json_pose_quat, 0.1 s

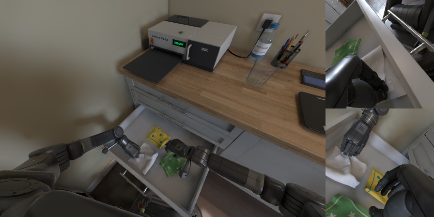R 353 44 623, 7 16 -98, 43 88 18, 29, tips 15 25 124, 21 69 125, 4 69 125, -13 69 122, -28 71 109. L 314 286 501, 0 0 -100, 35 94 0, 0, tips 13 -39 125, 22 -48 125, 4 -49 125, -13 -47 122, -27 -49 109. Base. Head 14 46. Camera 113 21 1323, 61 17 -78, 24 -97 -2
{"right": {"position": [0.353, 0.044, 0.623], "rotation": [0.015, 0.223, 0.971, 0.088], "gripper": 0.029, "thumb": [0.015, 0.025, 0.124], "index": [0.021, 0.069, 0.125], "middle": [0.004, 0.069, 0.125], "ring": [-0.013, 0.069, 0.122], "little": [-0.028, 0.071, 0.109]}, "left": {"position": [0.314, 0.286, 0.501], "rotation": [0.000, 0.180, 0.984, 0.000], "gripper": 0.000, "thumb": [0.013, -0.039, 0.125], "index": [0.022, -0.048, 0.125], "middle": [0.004, -0.049, 0.125], "ring": [-0.013, -0.047, 0.122], "little": [-0.027, -0.049, 0.109]}, "base": [0.000, 0.000, 0.000], "head": [0.244, 0.804]}

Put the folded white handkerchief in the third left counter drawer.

{"right": {"middle": [0.004, 0.070, 0.126], "little": [-0.027, 0.070, 0.109]}, "left": {"position": [0.312, 0.287, 0.500], "thumb": [0.016, -0.058, 0.119], "index": [0.020, -0.040, 0.121], "middle": [0.005, -0.046, 0.123], "little": [-0.028, -0.049, 0.109]}}
